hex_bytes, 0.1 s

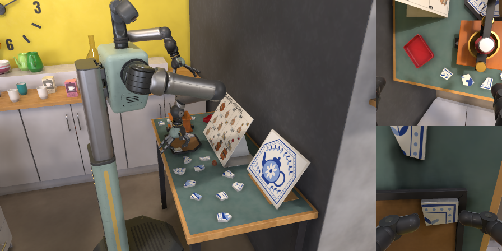R -83 869 1496, -3 100 4, -95 -2 -32, 42, tips 0 -31 129, 23 101 131, 0 29 131, -23 102 129. L -40 579 1877, 34 93 -9, -92 32 -21, 126, tips 0 76 145, 23 -103 129, 0 -74 147, -23 -103 129. Base. Camera 903, -1 44 90, 100 3 0

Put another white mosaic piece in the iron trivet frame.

9107D07AF7E58007E6AAF800800800800800800800800800800800800800800800800800800000800800800800800800800800800800800800800800800
